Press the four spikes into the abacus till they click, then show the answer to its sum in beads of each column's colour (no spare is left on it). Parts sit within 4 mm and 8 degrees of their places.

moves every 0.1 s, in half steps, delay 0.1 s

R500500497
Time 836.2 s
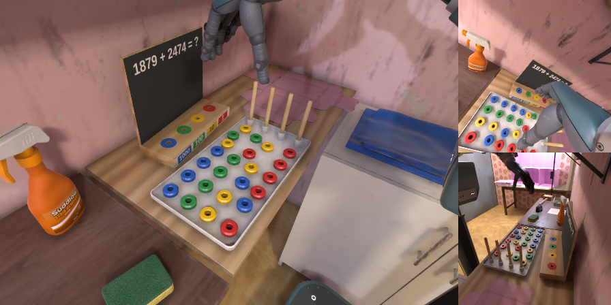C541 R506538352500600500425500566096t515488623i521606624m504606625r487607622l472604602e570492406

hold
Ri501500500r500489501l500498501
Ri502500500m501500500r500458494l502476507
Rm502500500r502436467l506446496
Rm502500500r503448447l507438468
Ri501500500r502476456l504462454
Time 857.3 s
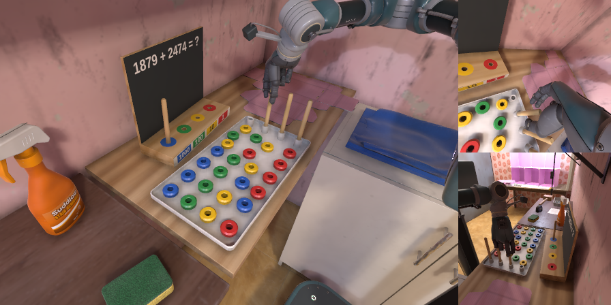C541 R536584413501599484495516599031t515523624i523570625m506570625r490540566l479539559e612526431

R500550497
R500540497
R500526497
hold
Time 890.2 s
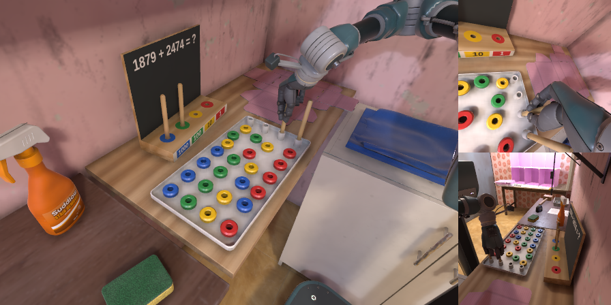C541 R547592406503599485484515598002t515537624i524550626m506557626r490540563l479540557e620528431

R480456502500498500500t500508498r500500497l500500498
R454472509
R427486518500496500500r500501497l500501498e449484498
R404492526e432488494
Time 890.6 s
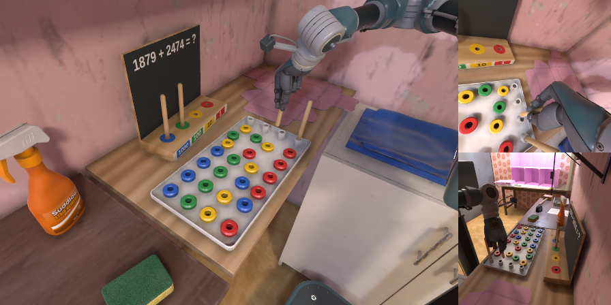C541 R541585407503599485483516597001t515536624i524549625m506557626r490540560l479540555e617524431

R394494529501496501500i499498499r500501497l500501498
R391498529
R391498529500496500500r500501498l500501498
R391498529
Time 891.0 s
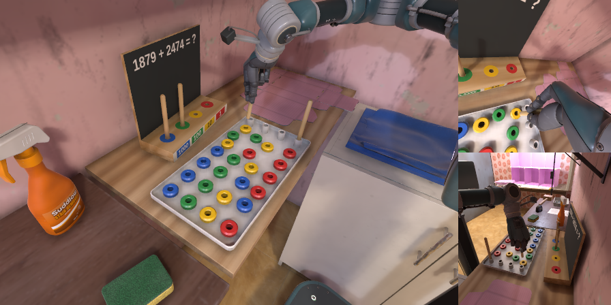C541 R519584414503599485481516597001t515536625i523547625m506556626r490541557l478541552e602523429

R390498528501496501500i501501500r499501499
R391498529501496501500
R400498527501496501500
R414496522
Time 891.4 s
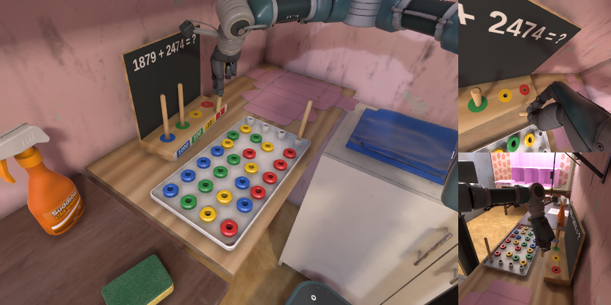C541 R497583420504599485478516596001t515536625i523547624m506557626r490542556l478542551e584523423

R436504516501498501500
R460516510
R481522506t500510497i500503501r500501500
hold
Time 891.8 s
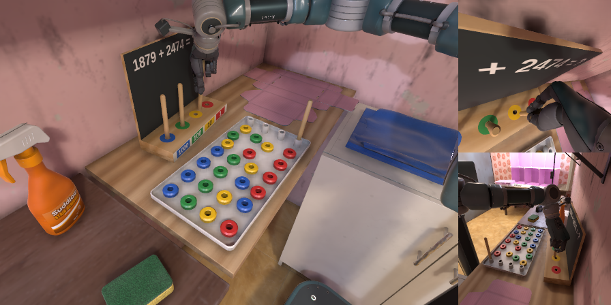C541 R485585423504599485477516596001t515536625i523547624m506557626r490542556l478542551e573524416

hold
hold
R500500497
hold
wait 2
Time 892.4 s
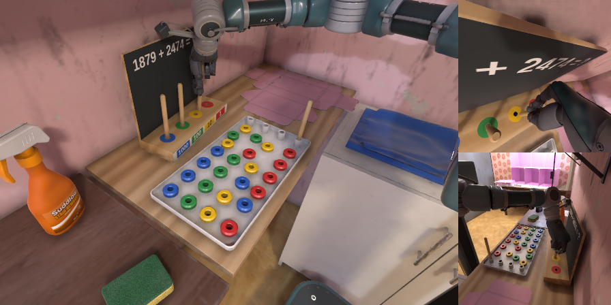C541 R484586424504599485477515596001t515537624i523548625m506557626r490543556l478542551e572525416

hold
R497500494
R493502490
R491502490
R491502490
R492502491
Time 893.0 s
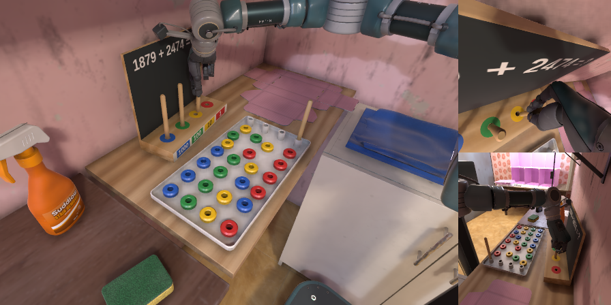C541 R483587423504599485477515596001t515537624i523548625m506557626r490543556l478542551e571526415

R492502491
R496506496
R500508497
R504510499
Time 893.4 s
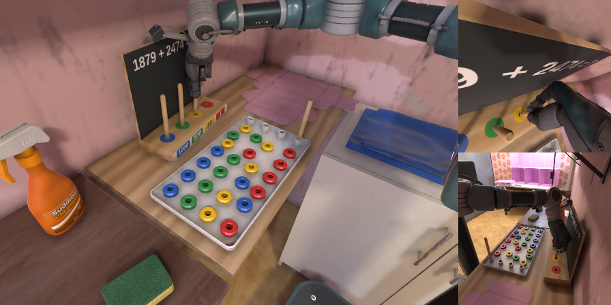C541 R481587422504599485477515596001t515537624i523549625m506557626r490543556l478542551e569526413

R504510502
R503510500
R501508499
R500506497
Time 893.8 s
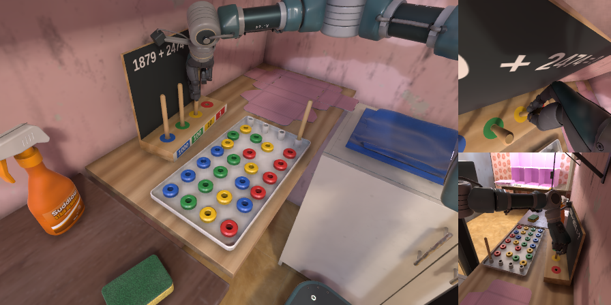C541 R482590422504599485477515596001t515537624i523549625m506557626r490543556l478542551e570527414

R500498497
hold
Rt499509497i501500500m500491496
hold
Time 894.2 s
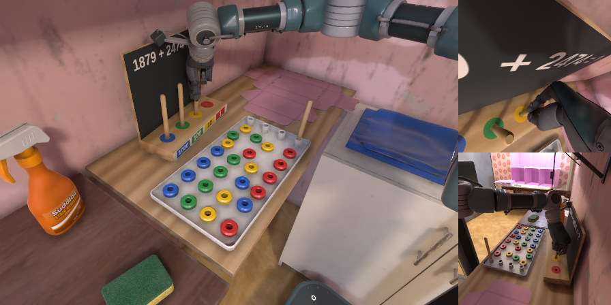C541 R482590422504599485477515596001t515537624i523549625m506557626r490543556l478542551e570527414

hold
hold
R500500497
R500504494
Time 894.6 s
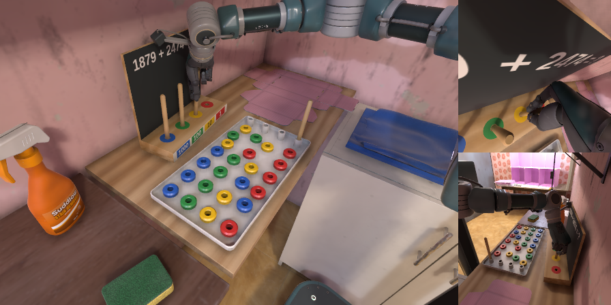C541 R482590422504599485477515596001t515537624i524548625m507557626r490543556l478542551e570527414

R499508493
R499512493
R498516491
R499520493
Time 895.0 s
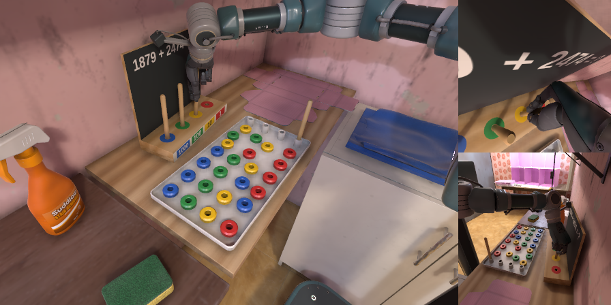C541 R482590422503599485477515596001t514536624i524548625m507557626r490543556l478542551e569528413

R500520494
R502520496
R502518496
R503518494
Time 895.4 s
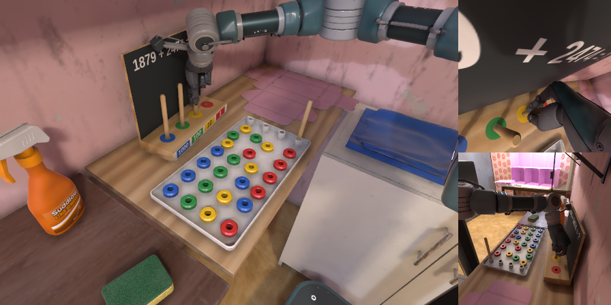C541 R481593421504599485477515596001t514536625i524548625m507556625r490543556l478542551e569529413

R503524494
R502526496t501511497
R502526496
R503524497
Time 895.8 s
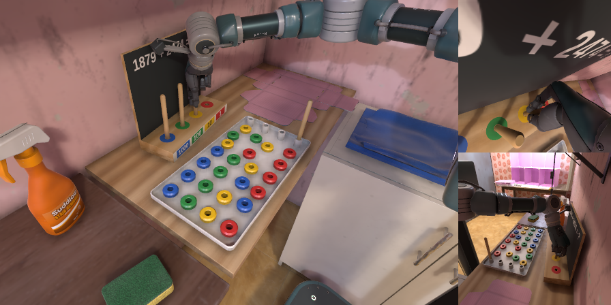C541 R481594421503599485477515596002t514535625i524547625m507555625r490543556l478542551e569530413

R503526497
R503524497
R503526497
R503530497
